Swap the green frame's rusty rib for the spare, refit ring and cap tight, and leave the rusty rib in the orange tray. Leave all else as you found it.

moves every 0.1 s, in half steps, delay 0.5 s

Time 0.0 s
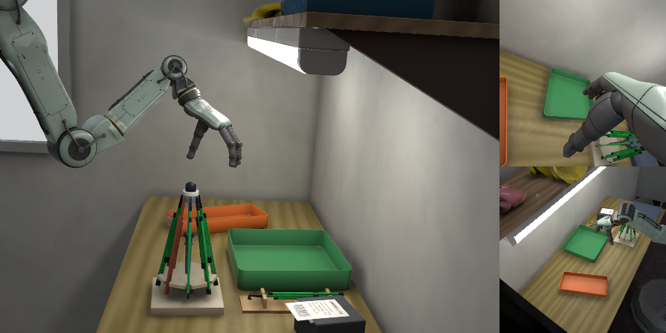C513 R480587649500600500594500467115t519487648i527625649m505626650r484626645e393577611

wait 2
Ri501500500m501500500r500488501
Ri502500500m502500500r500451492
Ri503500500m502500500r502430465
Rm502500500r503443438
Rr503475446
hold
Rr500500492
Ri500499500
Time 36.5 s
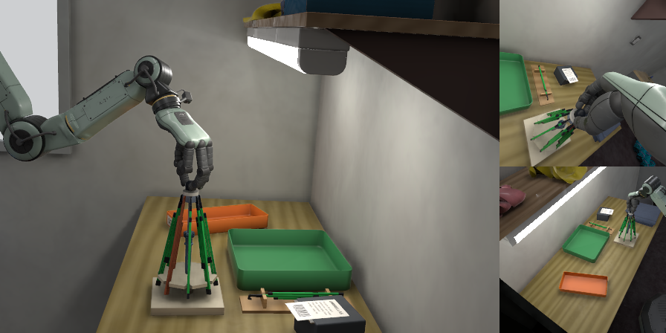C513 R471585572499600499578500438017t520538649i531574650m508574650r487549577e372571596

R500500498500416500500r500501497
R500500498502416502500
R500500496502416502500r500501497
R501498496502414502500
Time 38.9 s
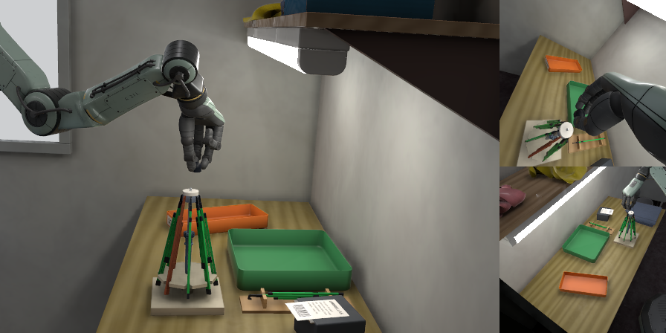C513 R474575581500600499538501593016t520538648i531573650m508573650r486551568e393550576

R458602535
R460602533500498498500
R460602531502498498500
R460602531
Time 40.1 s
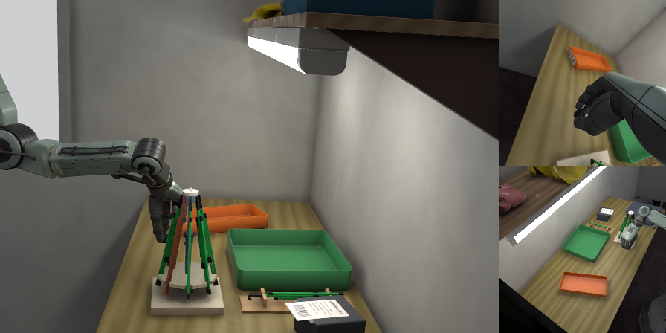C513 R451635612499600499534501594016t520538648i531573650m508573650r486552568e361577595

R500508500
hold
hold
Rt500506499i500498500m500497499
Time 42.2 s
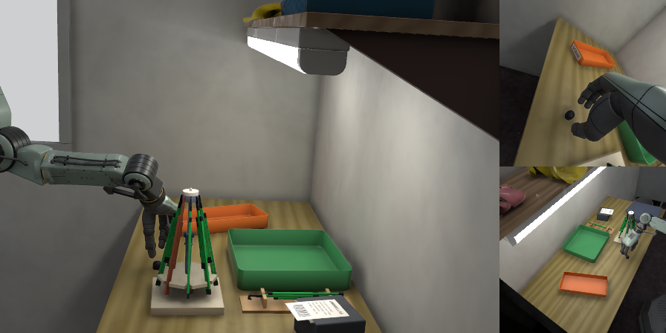C513 R449640612501600499540500592046t519524649i531589650m508589650r487548578e356578596

R525396457498512500500
R527398454500512500500
R530402448502516500500
R531410442502518502500
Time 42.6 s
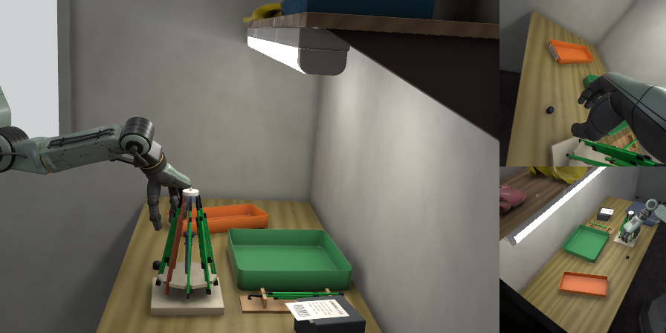C513 R455617602504600496555501583046t519523649i531589650m508589650r487548580e358577593

R536436429504522503500
R539466425507526505500
R532490436506524503500
R521504455504518501500
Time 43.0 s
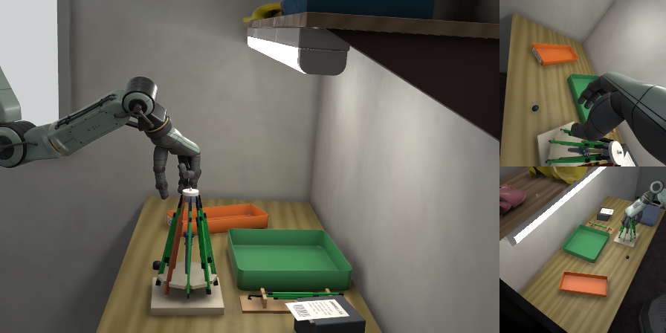C513 R461594593504600495564501577046t519523649i531589650m508589650r487548580e368573589

R509508479500510500500
hold
hold
R500500502500500500500
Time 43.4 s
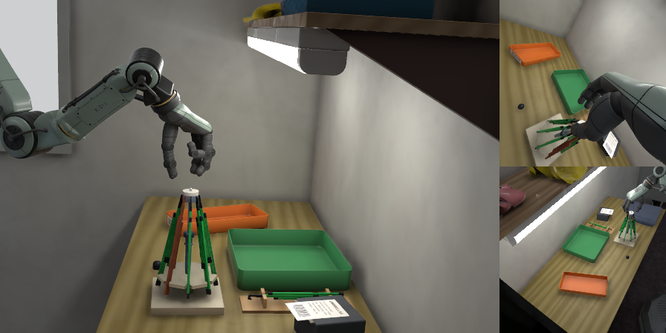C513 R468580578501600498576500565046t519523649i531589650m508589650r487548580e378565580

R500500500
R500510500
R498526500
R498538500t500503500i500497500m500497500
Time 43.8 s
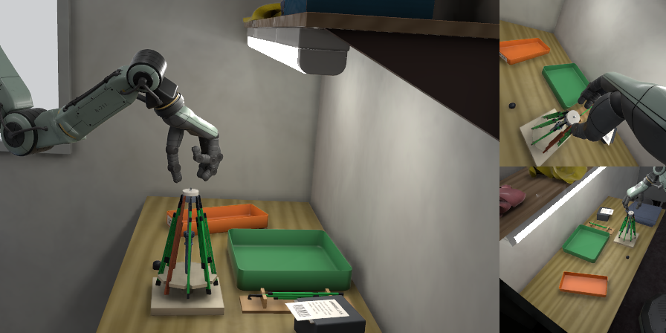C513 R471580572500600500581500558046t519523649i531589650m508589650r487548580e379563578

R500542500t500507500i500493500m500493500
R500530500t500510500i500491500m500491500
R500514500t500511500i500490500m500490500
Rt500510500i500489500m500490500
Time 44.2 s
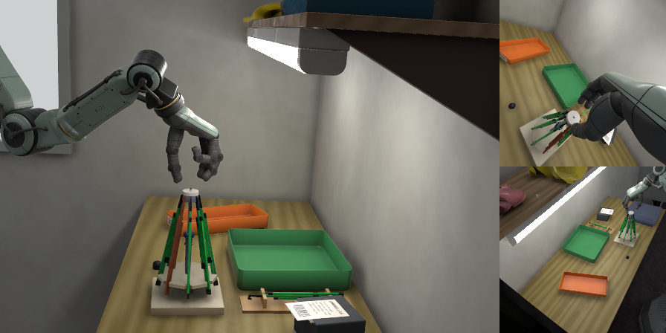C513 R471581572500600500581500558046t519523649i531589650m508589650r487548580e379563578

Rt500501499i500500499m500500499
Rt501505498i499500499m500499498r500501497
Rt501507498m500498498r500500496
Rt501508499i499497500m500495499
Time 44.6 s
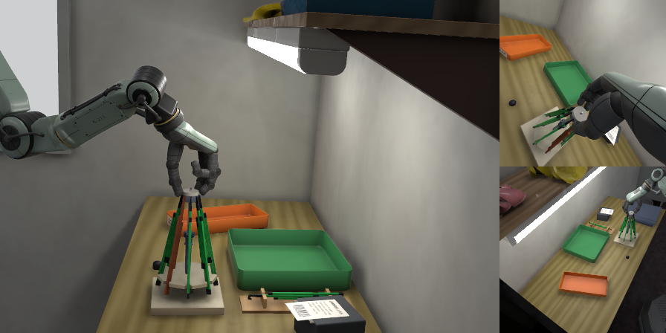C513 R471589572500600500581500558033t519530649i531583650m508582650r487548580e376565579

Rt500507499i500496499r500500497
Rr500500497
Rr500500497
R500500500r500501497
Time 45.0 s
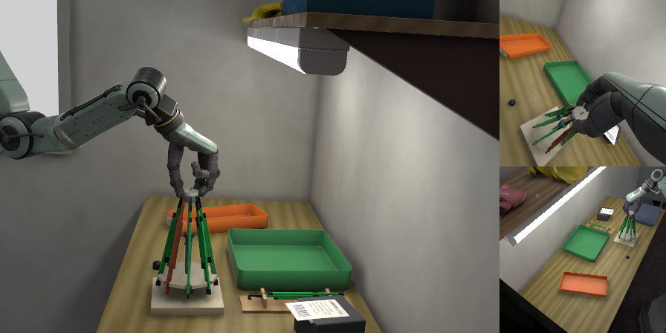C513 R471590572500600500581500558029t519532649i531580650m508580650r487549579e376566579

Rr500501497
R500494500
R500482500r500501497
R498472502
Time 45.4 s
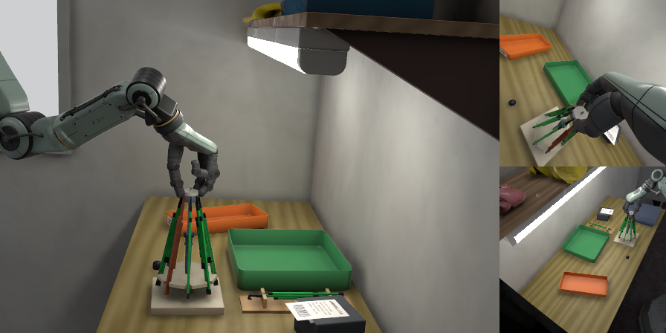C513 R471590572500600500581500558028t520532649i531579650m508580650r487549574e376566579

R497468506
R491474521r500502499
R479486545498498500500
R468504566498496500500
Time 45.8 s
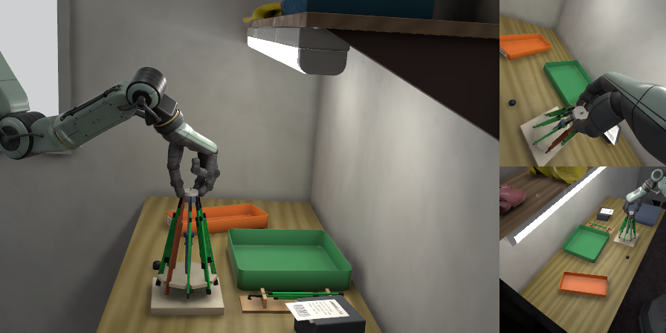C513 R471589572500600500581500558028t520532649i531579650m508580650r487549570e376566579

R458520582
R454532582
R455538574502502502500
R461534559
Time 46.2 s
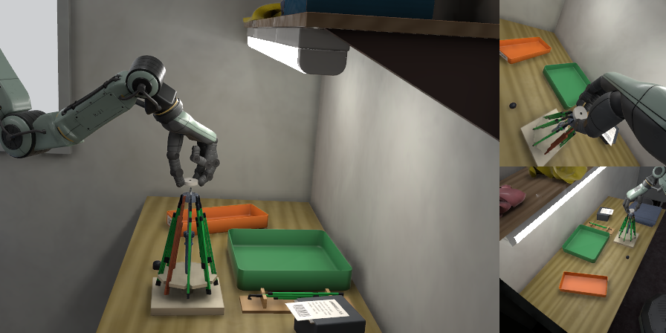C513 R470583574500600500581500558028t519532649i531579650m508580650r486551568e377565579

R471524542502502500500
R483514526
R493506511
hold
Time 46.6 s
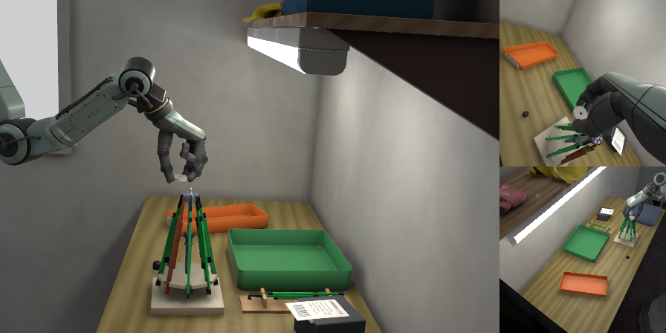C513 R462587591500600499580500559028t519532649i531579650m508580650r486552568e368572588

hold
hold
R500506500e500506500
R500518500e500516500
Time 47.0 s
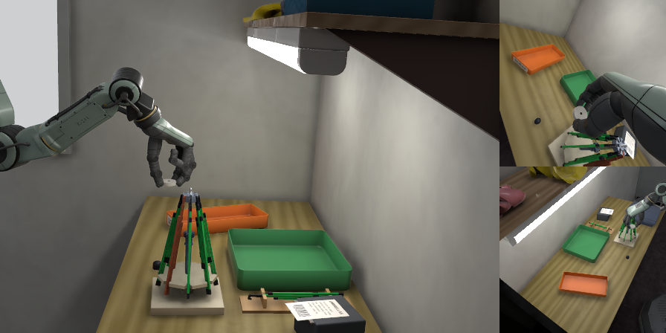C513 R455592601500600500581500558028t519532649i531579650m508580650r486552568e360577593

R500530500e500530500
R500538498e500538500
R500546498t502507498m500495498e498542500
R500550500e496542500
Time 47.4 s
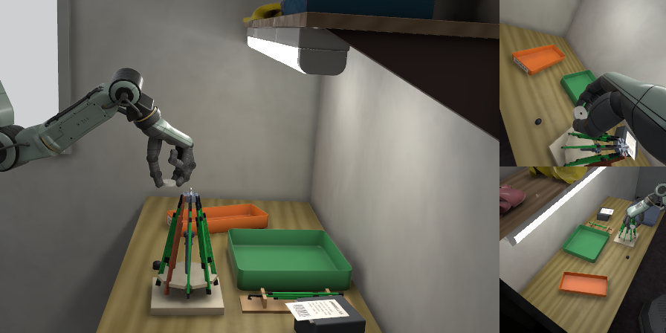C513 R455592601500600500581500558028t519532649i531579650m508580650r486552568e360577594

R500544500e498540500
R500538500e500540500
R500538500e500540500
R500540500e500540500
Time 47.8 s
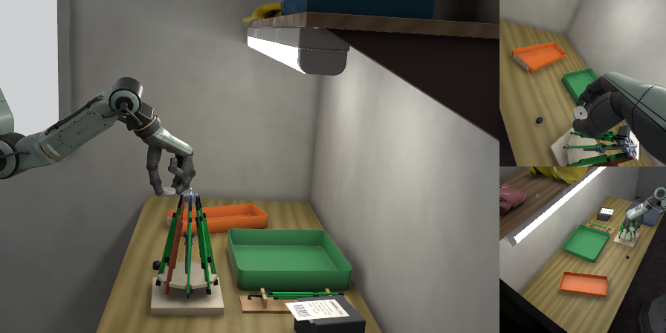C513 R455599601500600500581500558028t519532649i531579650m508580650r486552568e359583594

R500540500e500540500
R500538500t499508499m500496499e500540500
R500536500e500540500
R500540500e500540500
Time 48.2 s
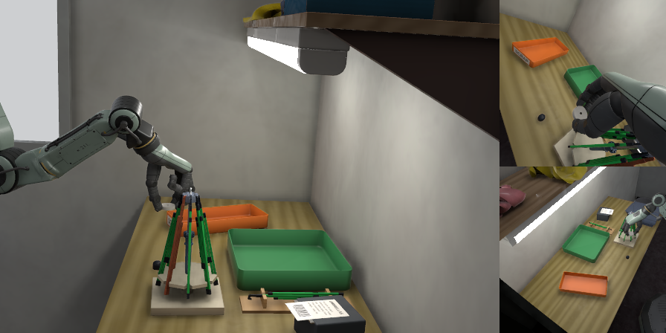C513 R455609601500600500581500558028t521532648i531579650m508579650r486552568e359592594

R500540500e500540500
R500538500e500540500
R500538500e500540500
R498540500e500540500
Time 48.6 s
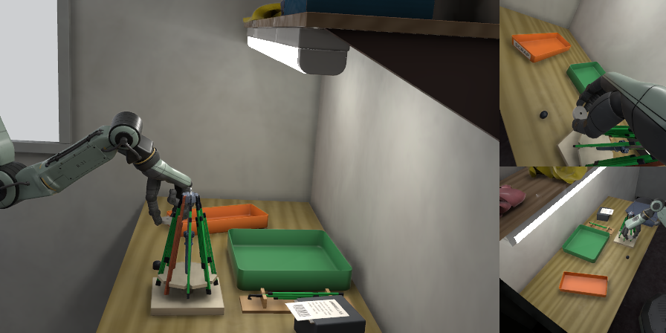C513 R455618601500600500581500558028t521532649i531579650m508580650r486552568e359601594

R498536500e502540500
R500526500e506538499
R500514500e506524499
hold
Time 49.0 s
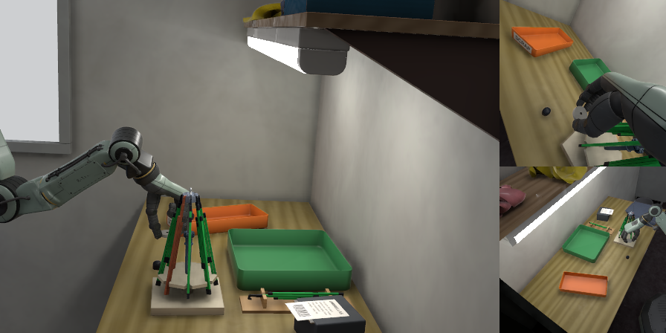C513 R455627601500600500581500558028t520532649i531579650m508580650r486552568e359610594

hold
R500502500
hold
hold
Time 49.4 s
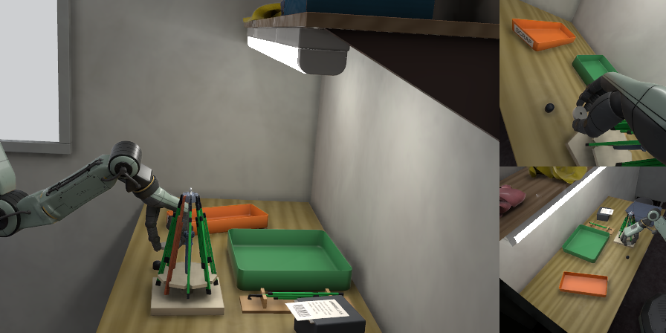C513 R455635601500600500581500558028t520532649i531579650m508580650r486552568e359619594

R493504511
R485508524
R477514541
R472520552
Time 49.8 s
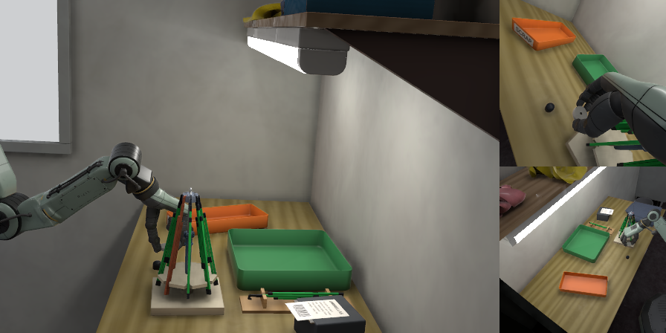C513 R455635601500600500581500558028t520532649i531579650m508580650r486552568e360620594

R470528552
R475530543
R485520526500500500500
hold
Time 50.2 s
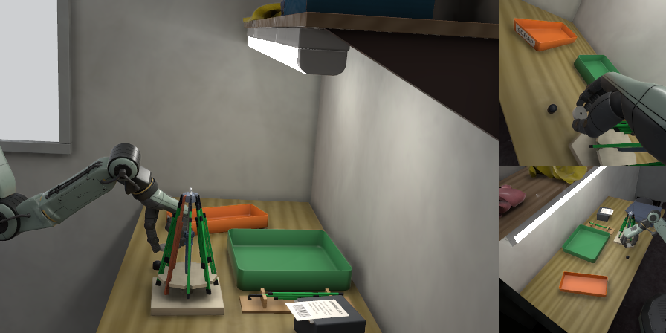C513 R454636604500600500581500558028t520532649i531579650m508580650r486552568e358620595

R500502500
hold
hold
hold
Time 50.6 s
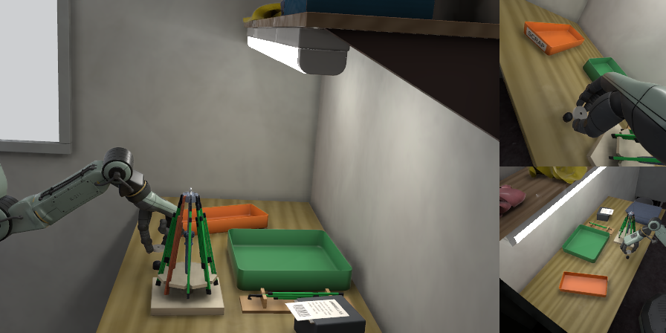C513 R448642614500600500581500558028t520532649i531579650m508580650r486552568e350624599

R500512500
R500524500
R500528500
R500526500
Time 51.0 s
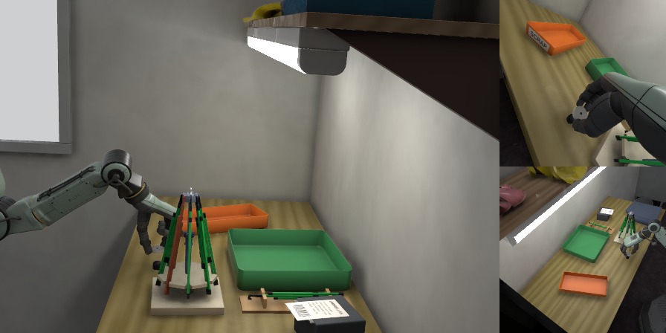C513 R447643615500600500581500558028t520532649i531579650m508580650r486552568e349624599

R500520500
R500514500
hold
hold
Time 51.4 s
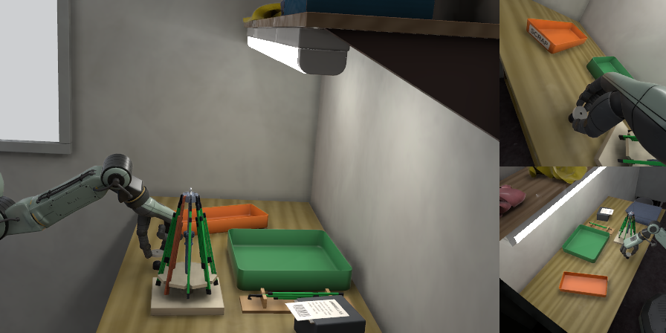C513 R447646615500600500581500558028t520532649i531579650m508580650r486552568e348624599

hold
Rt500506499i499498500m500496499
R500502500500502500500t500502500i500499500m500499500
Rt500499500i500501500m500501500
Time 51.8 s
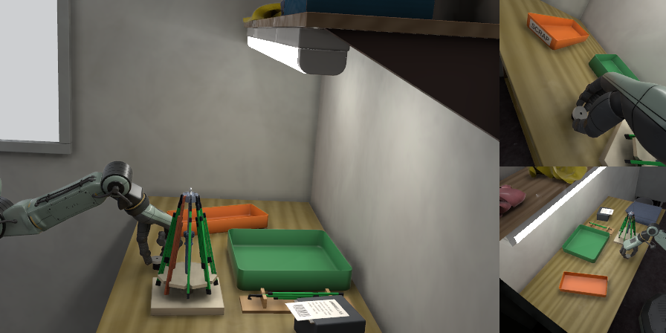C513 R447650615500600500581500558028t520532649i531579650m508580650r486552568e346625600

hold
Rt500499500i500501500m500501500
Rt500499500i500501500m500501500
R500500500t500497500i500503500m500503500
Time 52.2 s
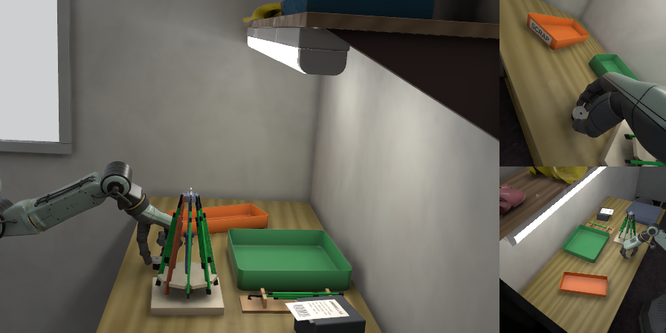C513 R447650615500600500581500558029t520532649i531580650m508580650r486552568e346625600

R500498500500498500500t500493500i500507500m500507500r500498503
R500486500t500491500i500509500m500509500r500497507
R502472498t500505500i499497500m500497500r500497511
R500452498i499493500m500492500
R497436494504504501500i500490500m500489500
R493420477513510504500t500506500i500496500m500495500
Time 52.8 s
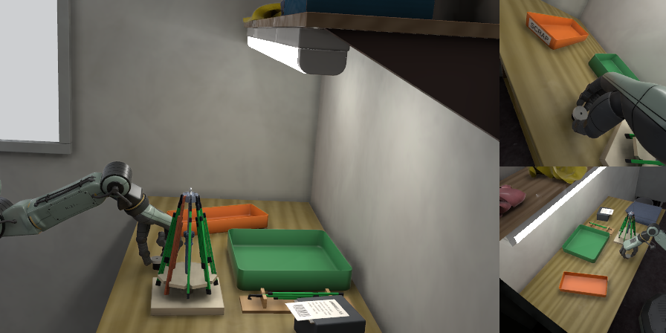C513 R447650615500600500582500557033t520530649i531582650m508582650r486552568e346625600

R489408459519514510500t500503499i500499500m500499499
R487406441524520511500t500507499i500498500m500498499r500500499
R485412429526524511500t500500499i500499500m500499500r500500501
R482422418528528511500t500502500i500498500m500498500r500500499
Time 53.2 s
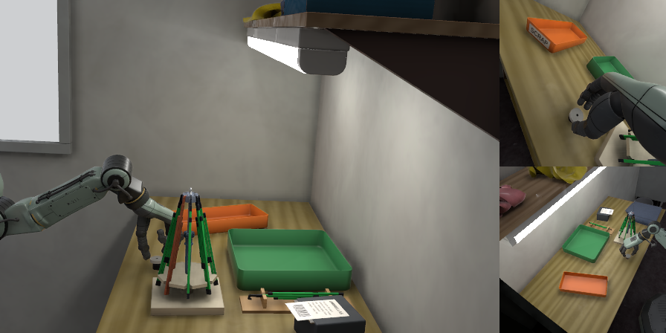C513 R447644615500600500581500558035t520529649i531583650m508583650r487548578e348624599

R481434408529532510500t500499500r500500501
R483450397529536510500t500502500i500498500r500499500
R487462391529540508500t500499500i500499500r500500501
R492478388531544506500
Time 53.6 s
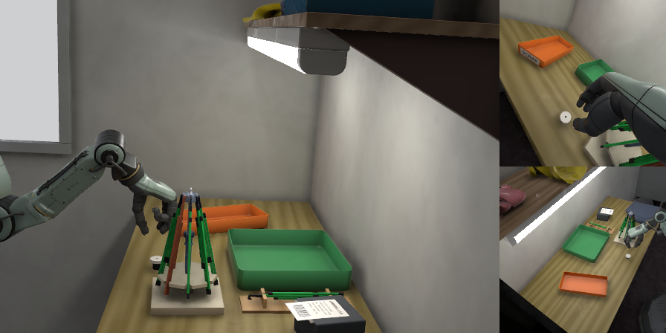C513 R445625608496599513587497549024t520536648i531579650m508578649r487549579e356621594

R498492387533548504500i500501500
R505506393532550500500
R515518406530552498500
R527530424530552496500
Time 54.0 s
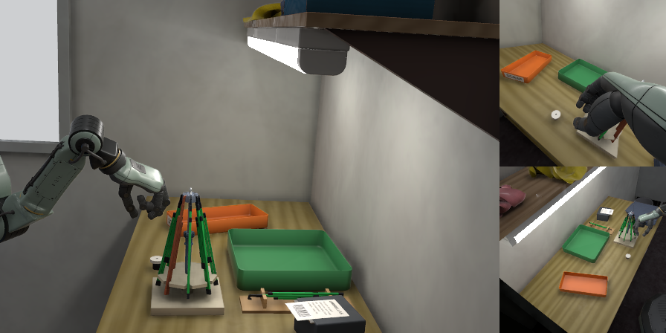C513 R441610589495593536597495525021t520537648i531576650m508576649r487548579e359618583

R539536441528552495500
R550542466525550491500
R557540489523544489500
R550530512515528492500
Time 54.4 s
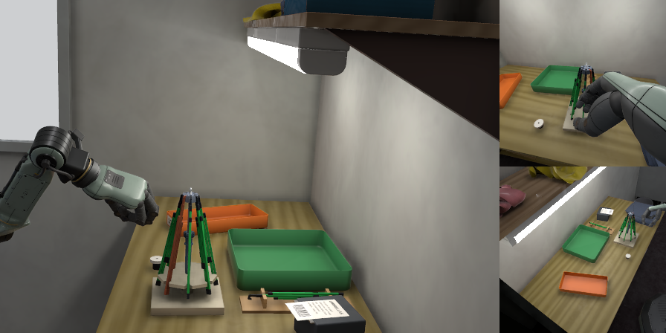C513 R441606565510581557599496488022t520536648i531577650m508576649r487548580e353618574

R535520524506514497500
R518510518
hold
R500500502
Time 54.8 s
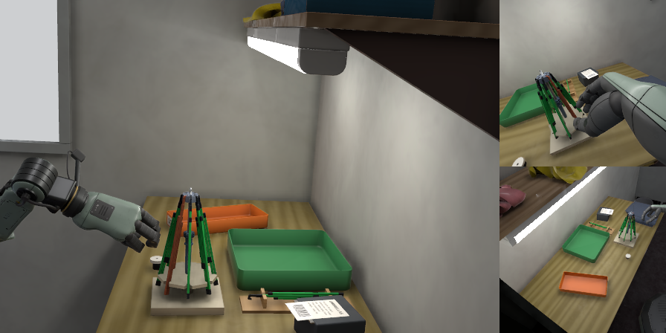C513 R450613552537566565587499451022t520536648i531577650m508576649r487549580e346622577

hold
R502500504
R507502509
R512504517
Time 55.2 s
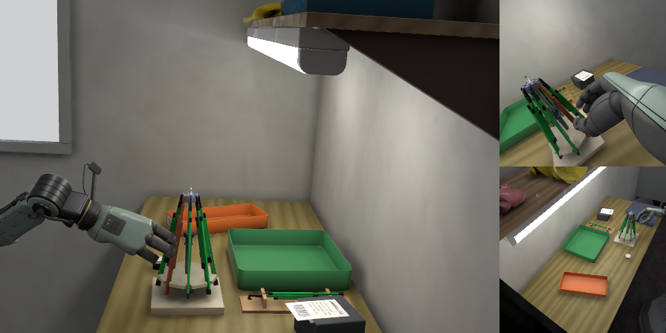C513 R458617554548560564580501440022t520536648i531577650m508576649r487549580e344623582

R517508524
R520508528t500501500i500498500m500499500
R519506526500502500500t500504500i500495500m500496500
R514506518
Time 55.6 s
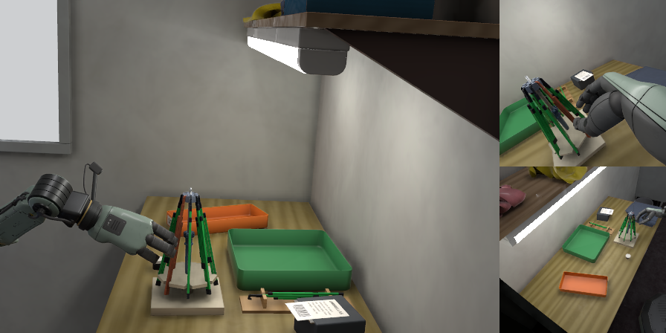C513 R459617555548560564580500440022t520536648i531577650m508576649r487549580e344623582

R507504511t500501500i500499500m500500501
Rt500503499i500498499m500499499r500500499
Rt499500500i500499500m500499500r500500499
Rt499503500i500498500m500497500r500499500
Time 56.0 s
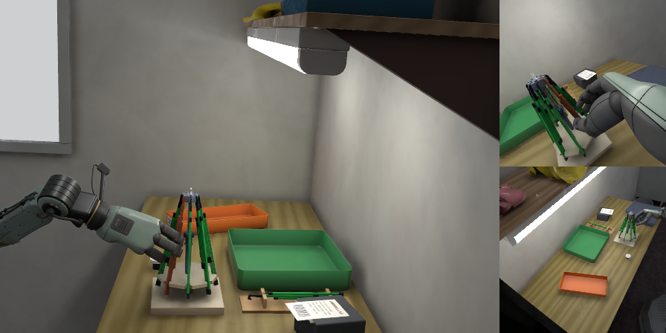C513 R462619560548560564580500440021t520536648i531577650m508576649r487549580e345623584

Rt500502501i500496501m500496501r500500501
Rt500503500i500495500m500495500
Rt500504500i500494500m500495500
Rt500504500i500494500m500494500
Rt500504500i500495500m500495500
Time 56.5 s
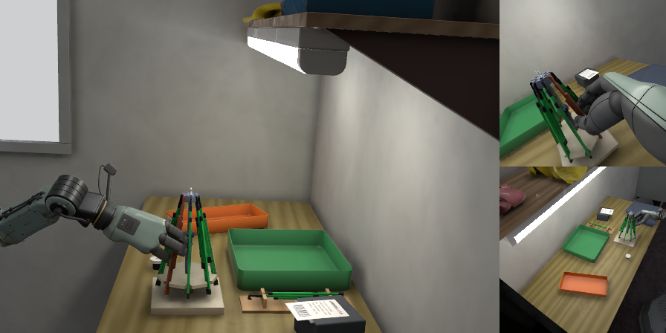C513 R464620562549560564579500439013t520540648i531572650m508573649r487549579e345624585

Rt500502499i499498499m500499499r500500499
R500500502t501506498i499497498m499498498r500500497
Rt501510496i498495497m499497497r500500496
Rm499496498r500500496
